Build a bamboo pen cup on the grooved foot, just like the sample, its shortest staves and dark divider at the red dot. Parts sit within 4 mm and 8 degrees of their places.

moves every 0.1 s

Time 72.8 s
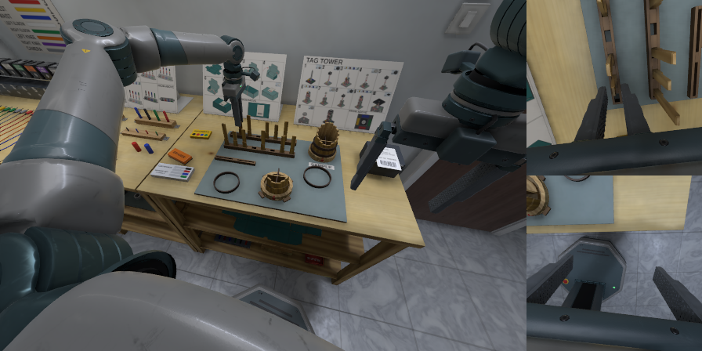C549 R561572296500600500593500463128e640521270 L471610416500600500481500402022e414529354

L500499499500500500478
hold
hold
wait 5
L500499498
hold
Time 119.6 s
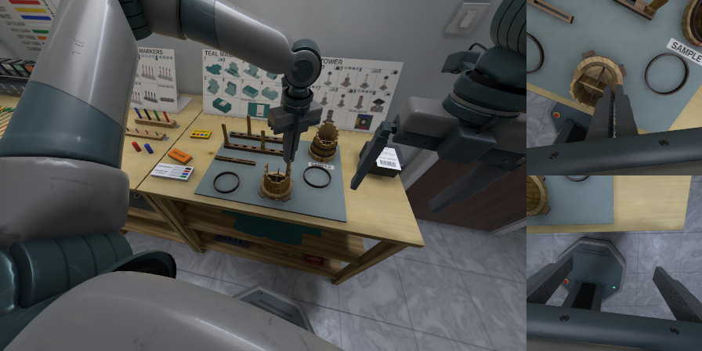C549 R561572297500600500593500463128e640521271 L518599348500600501593500538004e437506350

L501503499
L501503499
L500504498
L499506498
L499507499
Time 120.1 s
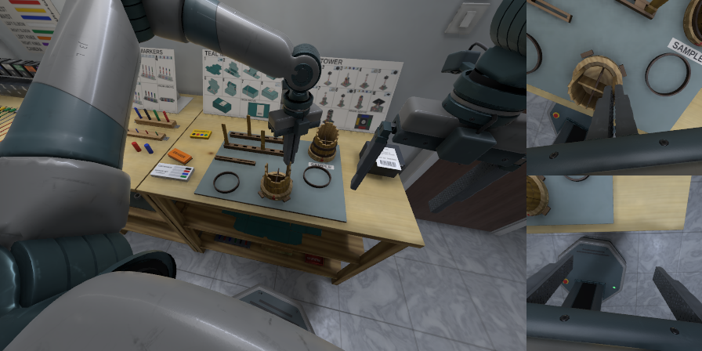C549 R561572297500600500593500463128e640521271 L518601348500600501593500538004e437507351

L499507499
L500506500
L500504499
hold
hold
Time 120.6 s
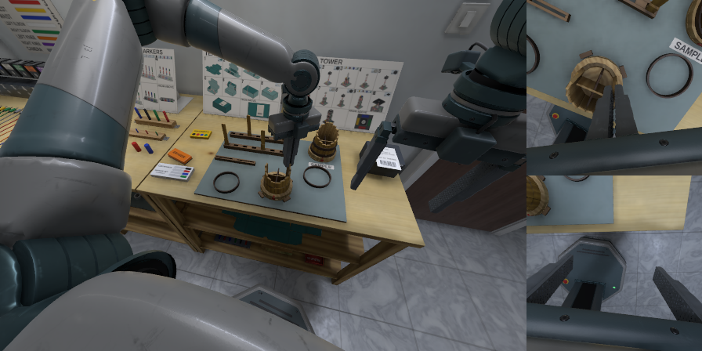C549 R561572297500600500593500463128e640521271 L518603348500600501593500538004e438508352

hold
L499499499500500500510
hold
hold
hold
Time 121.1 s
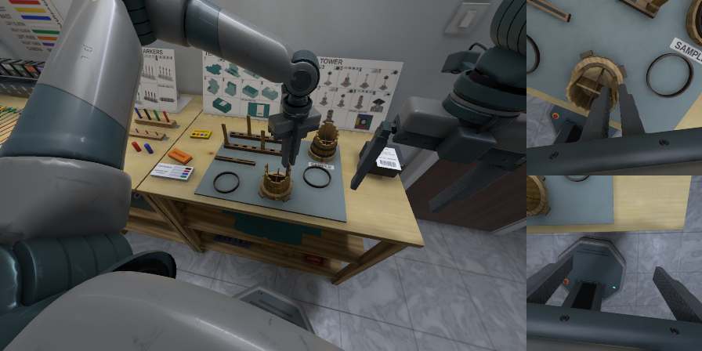C549 R561572297500600500593500463128e640521271 L518603348500600501593500538014e438509352

hold
hold
L500497499
L500488499
L500478501500498500500
L502476512499490500500
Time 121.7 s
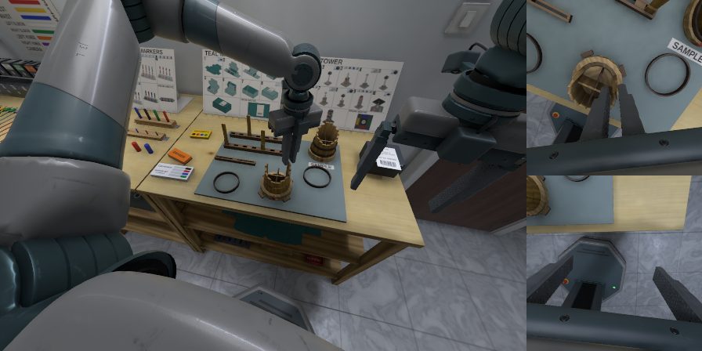C549 R561572297500600500593500463128e640521271 L518599348500600501592500539014e437507351

L505480526499479500508
L509489549499462500500e510498500
L513495568500448500500e519502502
L515499579500440500500e527505503
L515500579501440500500
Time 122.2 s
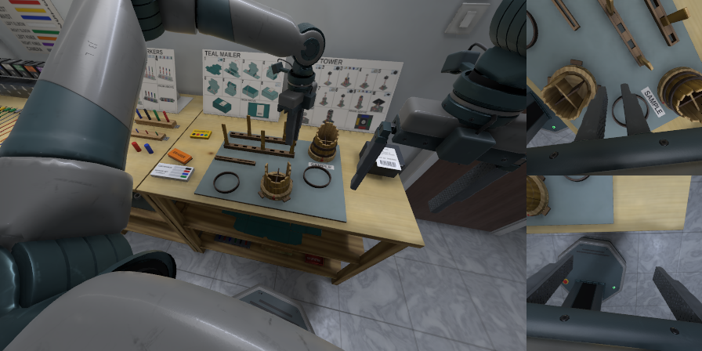C549 R561572297500600500593500463128e640521271 L522595371500600499554501584022e441506351

L512500561501453500500
L507499541501468500500
L504499520501484500500
L501499508501493500500
hold
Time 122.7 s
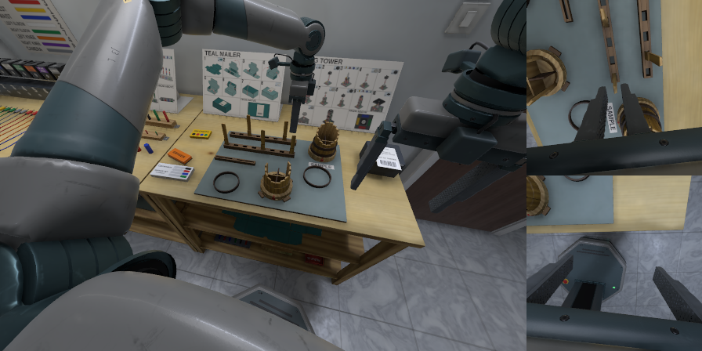C549 R561572296500600500593500463128e640521270 L525595385500600499520501598022e449509352

hold
hold
L499508499
L499517499501500500500
L499526499
L500526499
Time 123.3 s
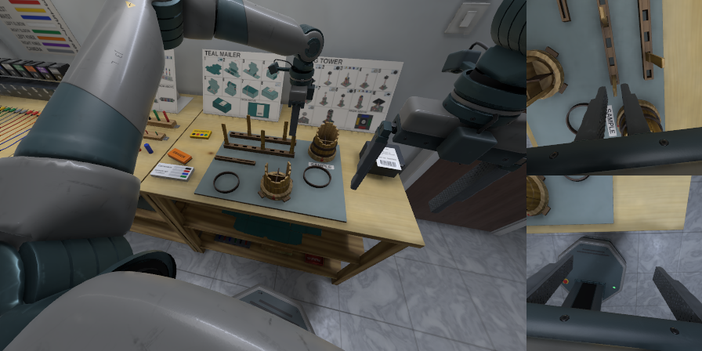C549 R561572297500600500593500463128e640521271 L525600385500600500520500598022e449511353

L500519499
hold
hold
L499499499500500500478
hold
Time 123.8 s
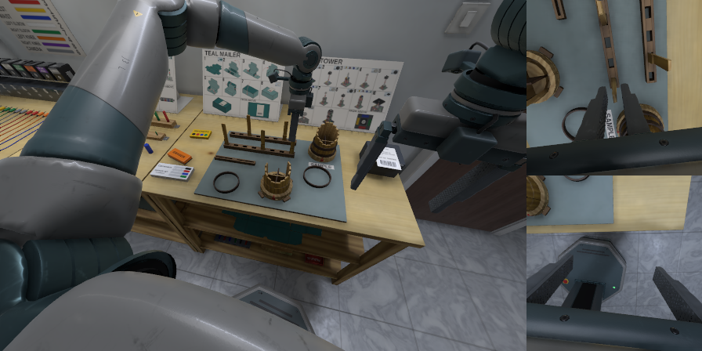C549 R561572296500600500593500463128e640521270 L525605385500600500520500598015e449513354

hold
hold
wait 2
L499487499e502493497
L499472498500502499500
L496448495500510499500
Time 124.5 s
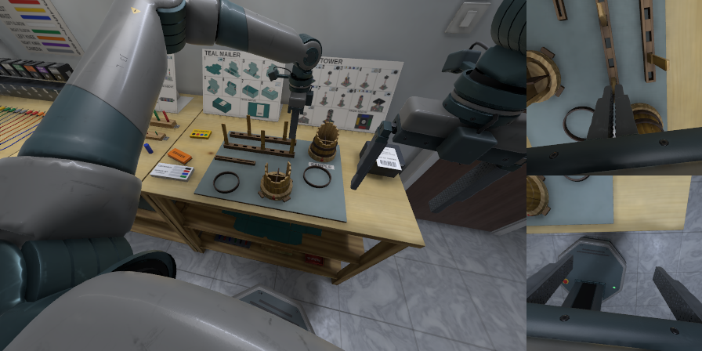C549 R561572296500600500593500463128e640521270 L525602385500600500521500598004e449511353

L492431488500521500500
L485426479500540500500e479472487
L479434470500557501500e471477488
L474455464500569500500e466489493
L472475462500574500500e464501498
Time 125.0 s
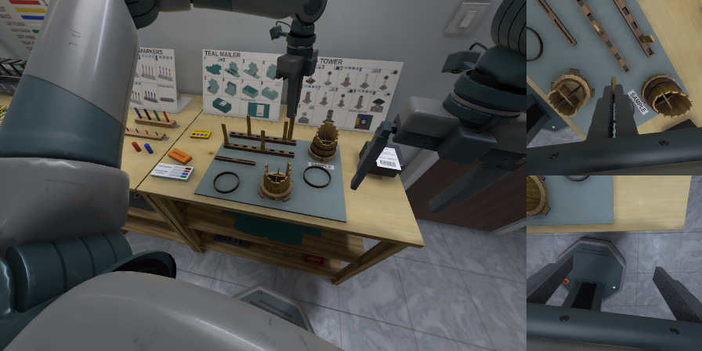C549 R561572297500600500593500463128e640521271 L520576377500600501570499572004e439501348

L471491461500576501500e464510502
L472498461500576501500e466514503
L472500460500576501500e468516503
L473500461500575500500e470516502
L476499465500567500500
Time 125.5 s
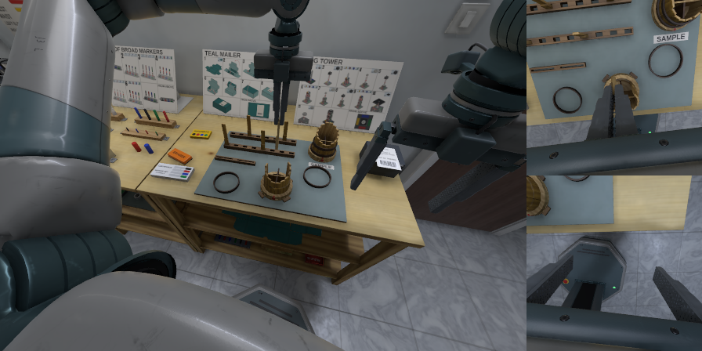C549 R561572297500600500593500463128e640521270 L509574361500600501597500474004e424505348

L480501471500556500500
L487510481500536501500
L493523489500519501500
L499542494
L501558495499502500500e503526511
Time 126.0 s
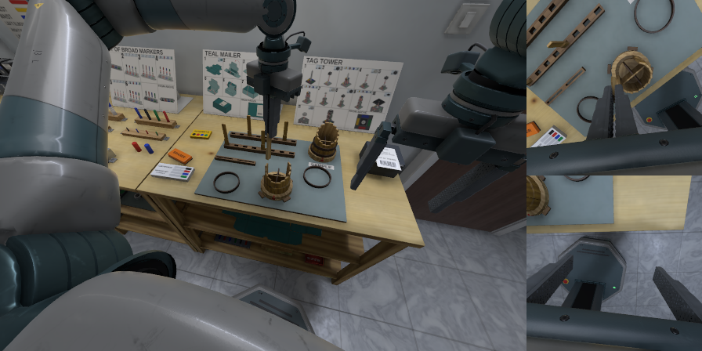C549 R561572297500600500593500463128e640521271 L504581353500600501571500430004e419512350

L501557495e504527511
L500545496e503521508
L500526497
hold
L500503498
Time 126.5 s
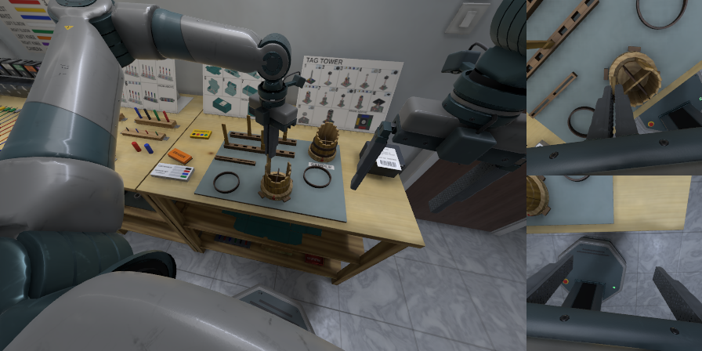C549 R561572297500600500593500463128e640521271 L504598352500600500571500429004e419519352

hold
hold
L500499498
L501500496501500500500
L501501494
L501502495
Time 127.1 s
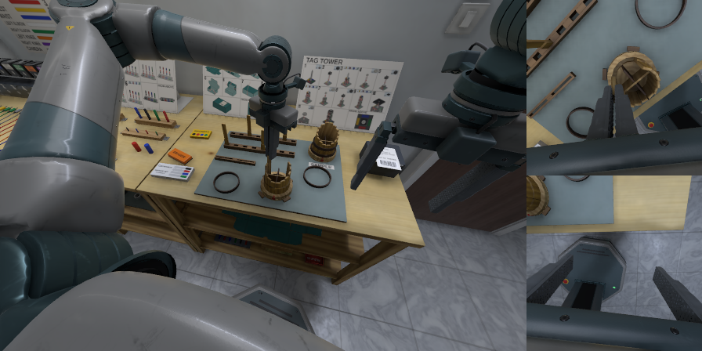C549 R561572297500600500593500463128e640521271 L504598351500600501571500429004e420519353

L500503496
L499503498
L498503499
L499503500
L499505499
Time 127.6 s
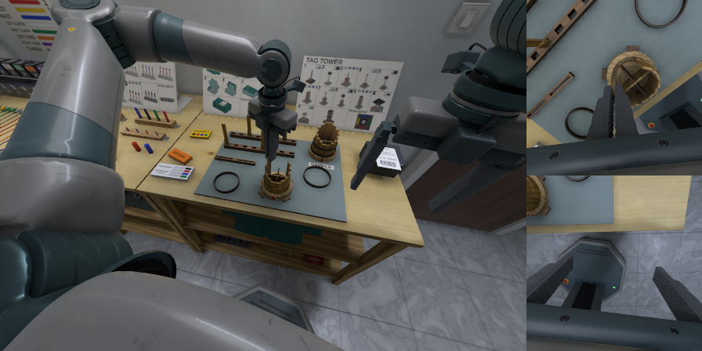C549 R561572297500600500593500463128e640521271 L504600351500600501571500429004e420520353

L500506499
L500506499
L500506499
L500506499
hold
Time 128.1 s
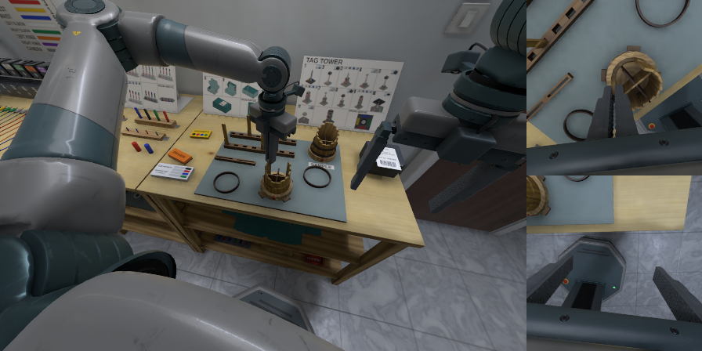C549 R561572297500600500593500463128e640521271 L504602351500600501571500429004e420521353

hold
hold
hold
L499500499500500500510
hold
hold
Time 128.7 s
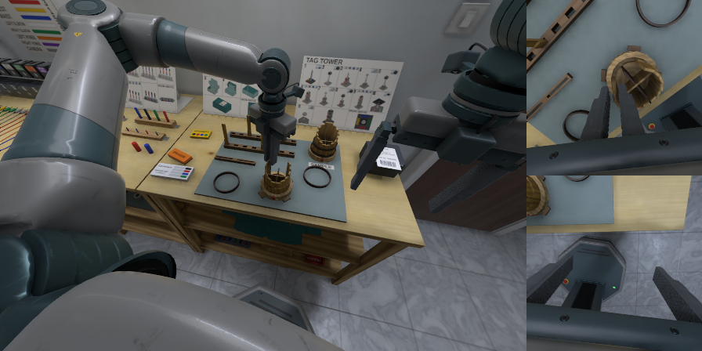C549 R561572297500600500593500463128e640521271 L504603351500600500571500429014e420522354

L500499499
hold
hold
L500493499
L500483499
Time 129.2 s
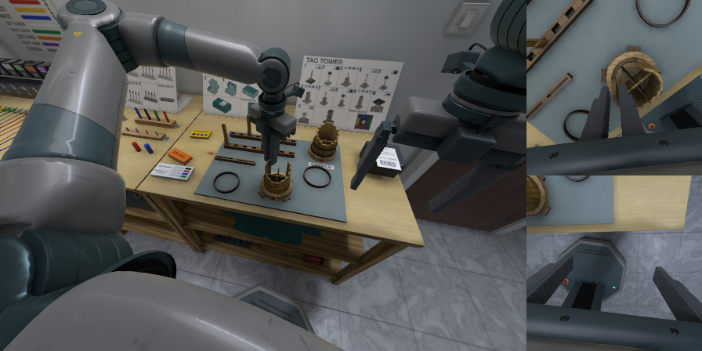C549 R561572297500600500593500463128e640521271 L504602351500600500571500429014e420522353

L499476504500504500500
L498477514500511500500
L496484530500523500508e496510502
L494492548500535500500e496528507
L492497562500544500500e498535509
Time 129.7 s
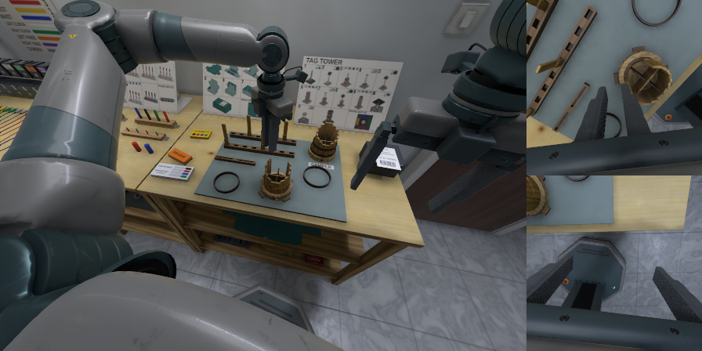C549 R561572297500600500593500463128e640521271 L503595361500600500549500413022e418523354

L491500569500549500500e501530508
L491500570501551500500e506520506
L492499563502547500500
L493499552502539500500
L495499535502527500500
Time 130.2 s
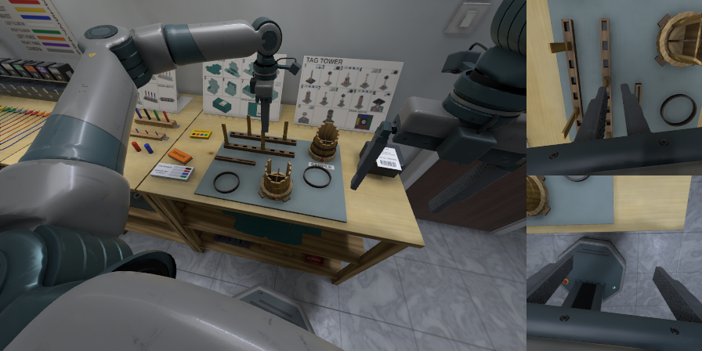C549 R561572297500600500593500463128e640521270 L499595387500600499488499401022e420531356

hold
hold
L500499501
hold
hold
L500506499
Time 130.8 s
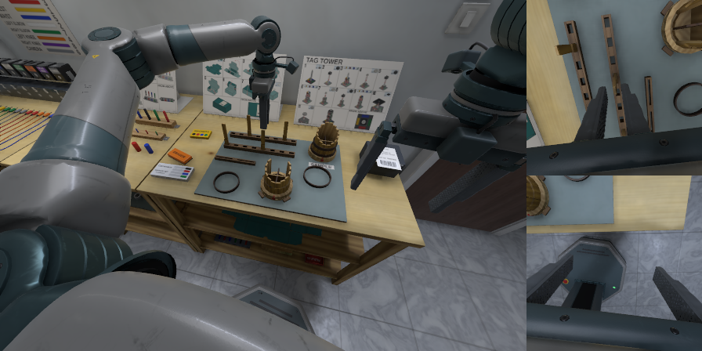C549 R561572297500600500593500463128e640521270 L499595390500600500480500402022e420532356

L501514499
L500520499
L500521499
L500515499
hold
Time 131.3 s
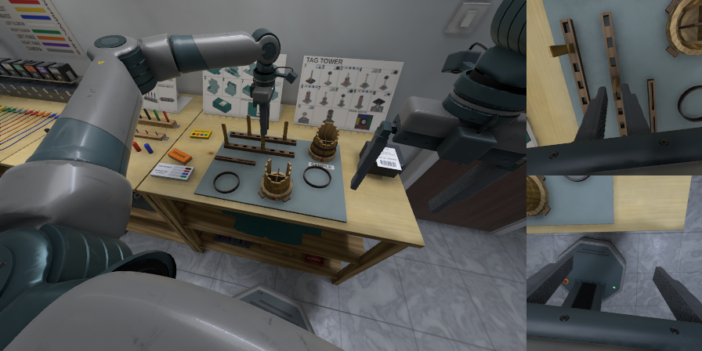C549 R561572297500600500593500463128e640521270 L499602390500600500480500402022e420536357

hold
L500499499500500500478
hold
hold
hold
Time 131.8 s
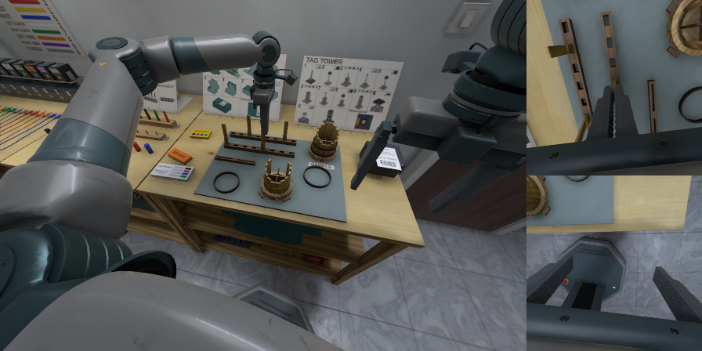C549 R561572297500600500593500463128e640521270 L499603390500600500480500402004e420536357

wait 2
L500487499
L500472498500498500500e503484498
L502448495500490500500
L503432490500480500500
L507426481500463501500
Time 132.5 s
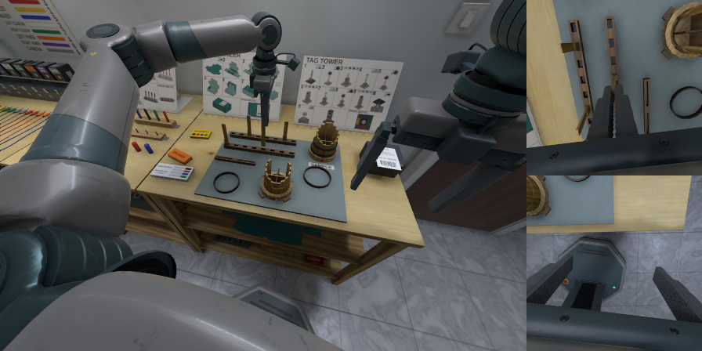C549 R561572296500600500593500463128e640521270 L500590389500600500488500401004e421529355

L511431473500449501500e512456490
L514449468499439501500e512457489
L515469465499436500500e510462489
L515486464499436500500
L515495464499435500500
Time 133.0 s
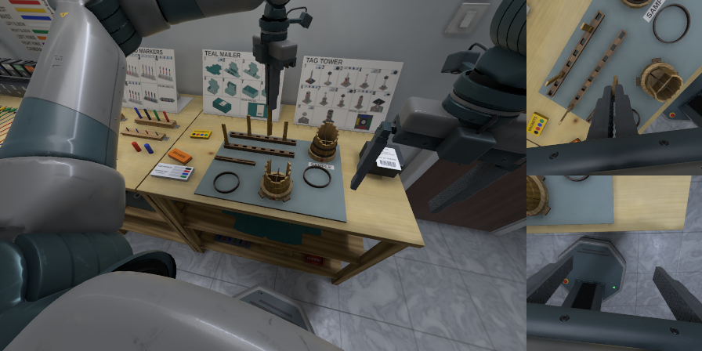C549 R561572297500600500593500463128e640521271 L505571378500600501563501422004e424513352

L515498464499435500500e508480493
L516499463500434500500
L516499463500434500500
L516499463500434500500e512477491
L515499464500434499500e512475489
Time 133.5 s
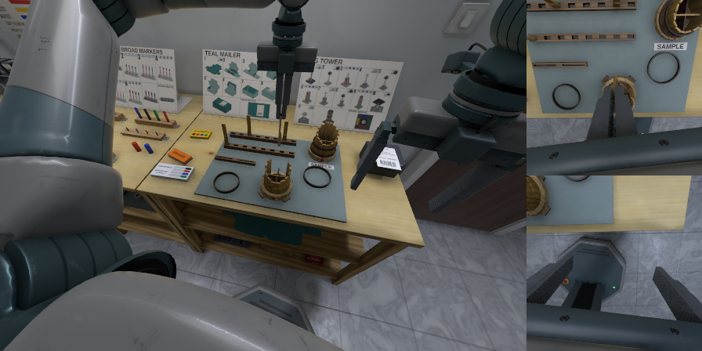C549 R561572297500600500593500463128e640521271 L512571363499600501600501502004e428504348

L513499467499437499500e512475488
L511499472499443499500
L507506480499457499500
L504519488500474500500
L501538493500488500500
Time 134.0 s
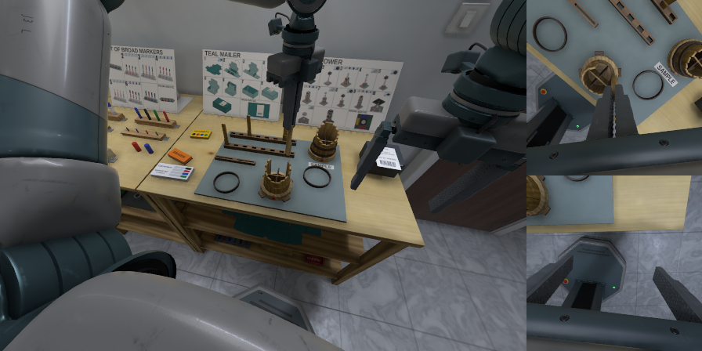C549 R561572297500600500593500463128e640521271 L516573353500600500573500568004e432496345

L499557495
L498562495e506526515
L498554496
L499535496
L499518497
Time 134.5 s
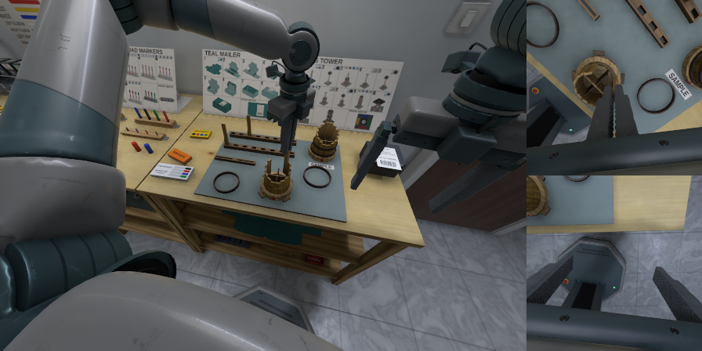C549 R561572297500600500593500463128e640521270 L516594352500600500571500570004e434504349

hold
hold
hold
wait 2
L499500497
L499502496
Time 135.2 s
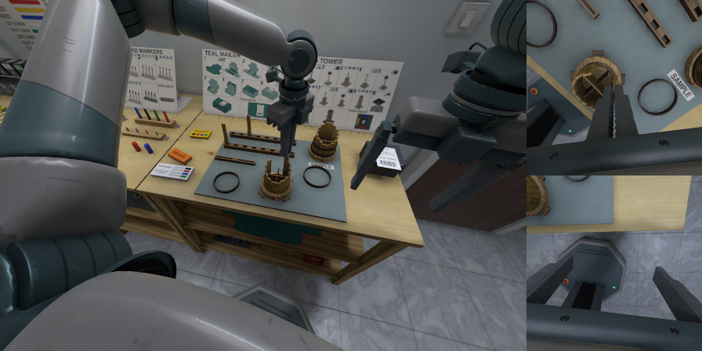C549 R561572297500600500593500463128e640521271 L516596351500600500571500570004e434505350

L499503496
L499504498
L500503499
L501503500
L500503499
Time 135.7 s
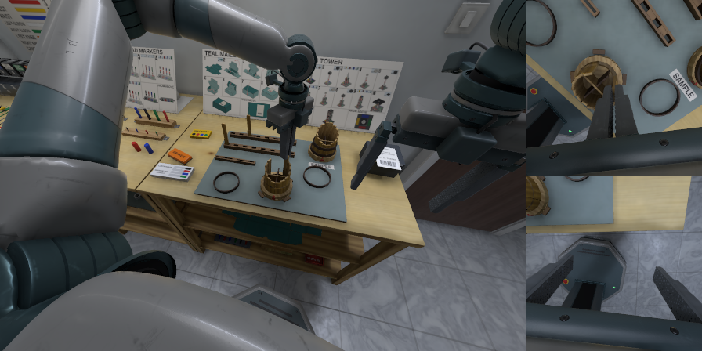C549 R561572297500600500593500463128e640521271 L515597351500600500571500570004e434506350

L500505499
L499506499
L499506499
L499506499
L500505499
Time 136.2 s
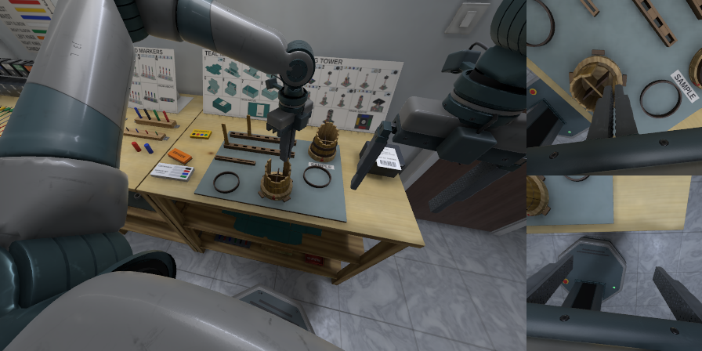C549 R561572297500600500593500463128e640521271 L515600351500600500571500570004e434507351

hold
L500501499
hold
hold
L499499499500499500510
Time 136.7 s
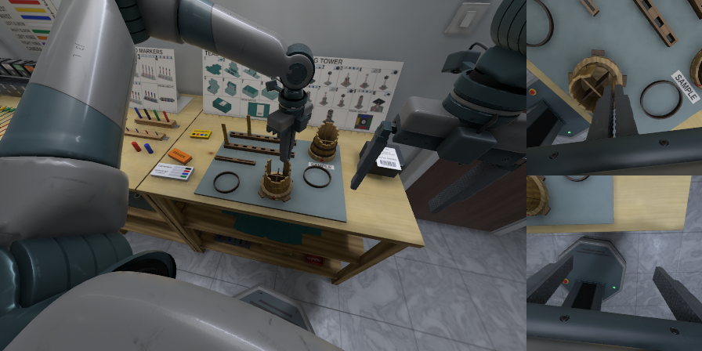C549 R561572297500600500593500463128e640521271 L516601351500600500571500570006e435508351

hold
hold
L500499499500500500500
hold
hold
